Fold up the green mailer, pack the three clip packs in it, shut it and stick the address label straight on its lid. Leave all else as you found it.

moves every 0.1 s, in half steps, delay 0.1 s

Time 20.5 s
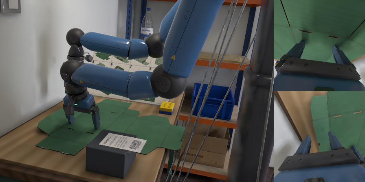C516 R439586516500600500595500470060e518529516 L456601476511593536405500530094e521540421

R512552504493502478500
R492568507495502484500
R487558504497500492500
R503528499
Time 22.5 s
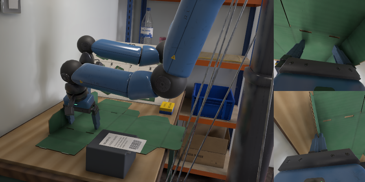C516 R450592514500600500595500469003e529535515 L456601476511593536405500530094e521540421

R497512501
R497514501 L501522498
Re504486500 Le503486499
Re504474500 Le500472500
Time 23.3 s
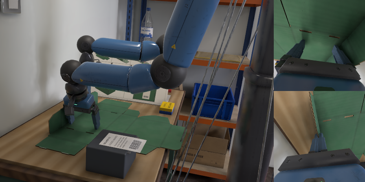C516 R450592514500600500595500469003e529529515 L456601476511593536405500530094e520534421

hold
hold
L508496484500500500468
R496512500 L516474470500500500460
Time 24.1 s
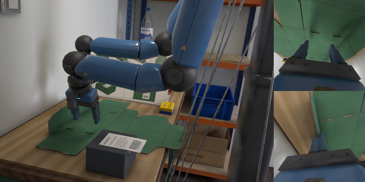C516 R448592512500600498596499472003e527527515 L460592467511593535405500530062e527534417

R484490487492494503500 L531498397487494504460
R486490488494494503500 L534500396485494503460
R492494494 L533502398485496503464
L528510406487496504500
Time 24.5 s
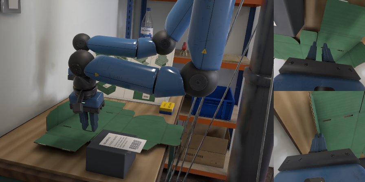C516 R445590510499600494597500476003e525525515 L467591445507596526403500526015e539535412

R498500499 L522538432490496502500
L515560463
L511548497497500501500
L510522521497500501500
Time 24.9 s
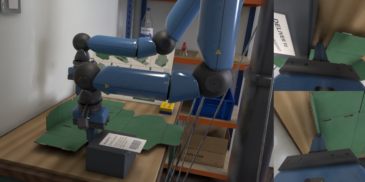C516 R445590510499600494597500476003e525525515 L471600433505598521403500524000e546535411

L509492527
R501502498 L509468527
R501508494500502500500 L508458533
R501514494503502499500 L508460540
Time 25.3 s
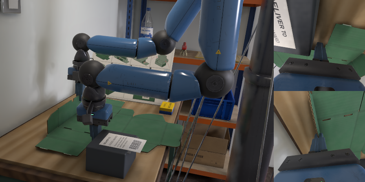C516 R445590510499600496597500477003e525525515 L473597438505598519403500524000e548535410

R501516494505502498500 L512472556
R501516494508502497500 L514486568
R500512496 L518502574
L518516574
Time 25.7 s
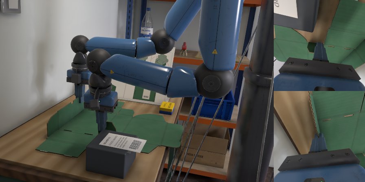C516 R444592509500600499597500477003e524524514 L476592451505598519403500524000e547535409

L515526566
L510532555
L506536537
L499528520
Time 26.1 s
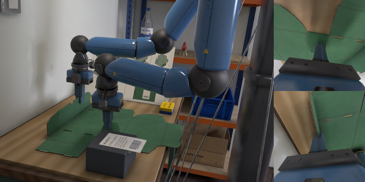C516 R444592509500600499597500477003e523524514 L479598464505598519403500524000e544535409

L479482514500500500500
L457436514
L439428505
L429442495497500501500
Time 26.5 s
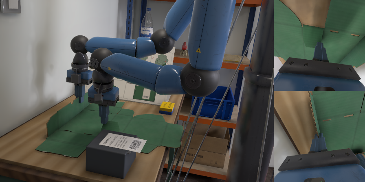C516 R444592509500600499597500477003e523524514 L474591467505598519403500524000e539535412

L415460481
R501512498502502501500 L407474470
L403480466
L403482466
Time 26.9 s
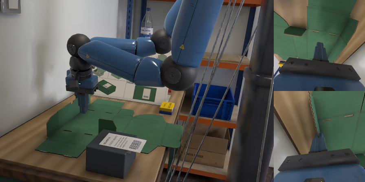C516 R444592509500600499597500477003e523524514 L455583463504598518403500524000e526534418

L404488464
L405496462500500500500
L409506462
L417520464
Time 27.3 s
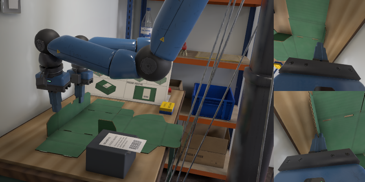C516 R444592509500600499597500477003e524524514 L434581455505598519403500524000e509529421

L448546473
L484564483
L522556491
L550534499
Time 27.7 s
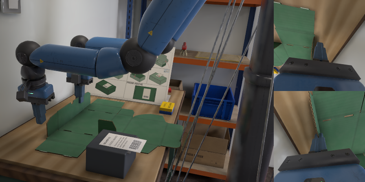C516 R444592509500600499597500477003e523524514 L426592450505598519403500524000e499525421

L565518504
L570508513
L566506530
L558506546
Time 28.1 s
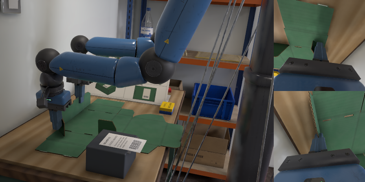C516 R444592509500600499597500477003e523524514 L440595452504598518403500524000e512530419

L542504558
L524502567
L503500564
L490500558
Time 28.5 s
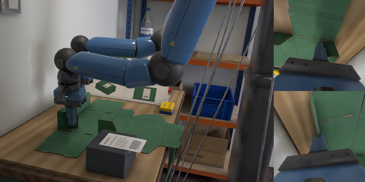C516 R444592509500600500597500477003e523524514 L448595465504598518403500524000e518532421

L489500535
L494502511
L497502501
hold
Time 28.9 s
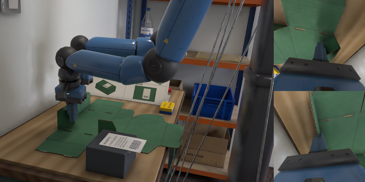C516 R444592509500600499597500477003e523524514 L447595471504598518403500524000e515531424

hold
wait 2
L496502500
hold
hold
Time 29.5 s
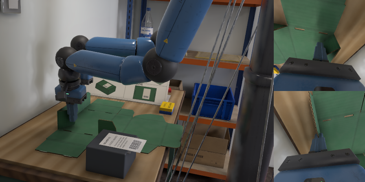C516 R444592509500600500597500477003e523524514 L447595471504598519403500524000e515531424

hold
L477502510
L459494519
L479460510
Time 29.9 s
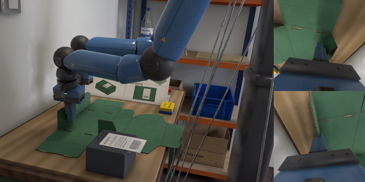C516 R444592509500600500597500477003e523524514 L444595473504598518403500524000e513530425

L509430487500500500511
L515436458
L504458435500500500525
L490482416
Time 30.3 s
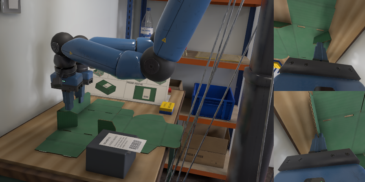C516 R444592509500600500597500477003e523524514 L444583468504598519403499524004e513530424

L479500406499500497519
L474510403
L476516402
R503508499498502499500 L478522403
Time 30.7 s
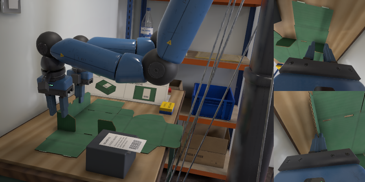C516 R444592509500600500597500477003e524524514 L439583447505598519403500524030e514531419

R502504501497502501500 L477526405
R502498501495502502500 L475528408
R504494502492502503500 L479532415
R503492504492500503500 L485552438499500502500
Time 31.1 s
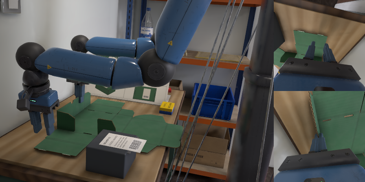C516 R444591509500600497597500476002e524525514 L434589426505598519403501524030e512531413

R503490504492500503500 L493568465
L500556496
L505530521
L508498533
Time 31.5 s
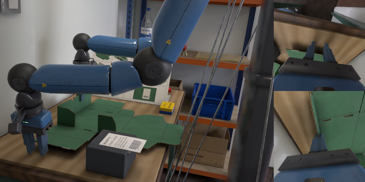C516 R445590510499600494597500476002e525525515 L433601421505598519403500524030e509530411

L509472539
R499506497502500501500 L510460546
R498512490504500500500 L508460558
R498514490504500500500 L498466564
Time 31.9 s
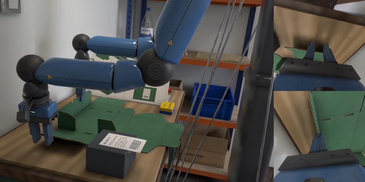C516 R445591510499600496597500476003e525525515 L434595429504598518403500524031e511530413

R499516493507500499500 L482470565
R498514495 L451474547
L426476529
L425476531
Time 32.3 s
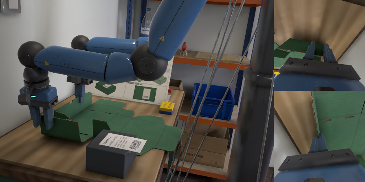C516 R444592509498600500597501474004e524525514 L429588441505598518403500524032e506528417

L441472544502498501504
R505512496501496498500 L486474562
L521474581502500501509
L545482587
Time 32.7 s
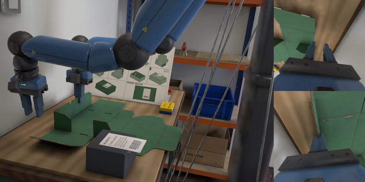C516 R444592509500600500597500474003e524524514 L421583452505598518403501524030e495523422

L557492581
L559502573
L553510563500500500497
L529526540
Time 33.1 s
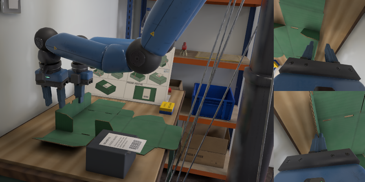C516 R444592509500600500597500475003e523524514 L434581469504598518403500524040e503526426

L505542516501500498490
L495550502
L496548498
L498530499
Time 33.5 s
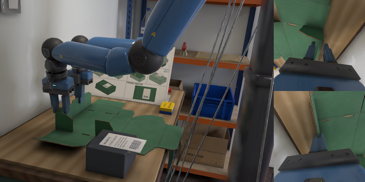C516 R444592509500600500597500475002e523524514 L436591472505598518403501524030e505527428

hold
hold
L498500499500500500470
hold
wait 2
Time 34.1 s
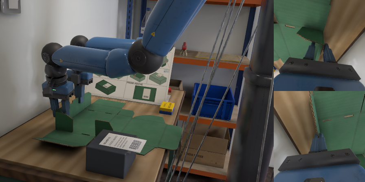C516 R444592509500600500597500475002e523524514 L436593472505598518403500524030e505526428

hold
hold
R502512501
hold
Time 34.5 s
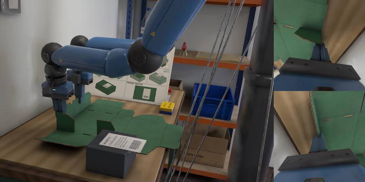C516 R444592509500600500597500476002e523524514 L436593472505598519403500524007e504526428

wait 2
R502512501500500500540
R502512501500500500540
R502512501500500500540
R502512501500500500540
R502512501500500500540
R500506500500500500540
R500500500500500500532
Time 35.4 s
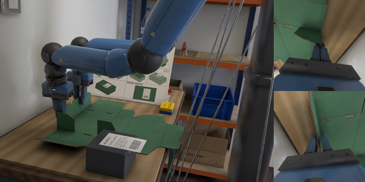C516 R445593509500600500597500476027e524525514 L436593472505598518403501524007e505526428

hold
L502500501
hold
R507502522499500502500 L499502502
